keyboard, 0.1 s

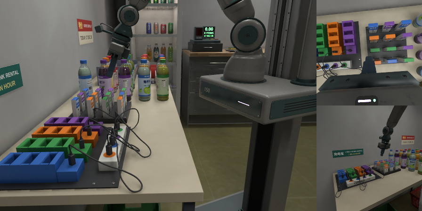R -186 158 906, -35 94 -1, -3 0 100, 0. Base. Camera 357, 0 30 95, 100 0 0

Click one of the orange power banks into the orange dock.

> d4 f12 w5 z40
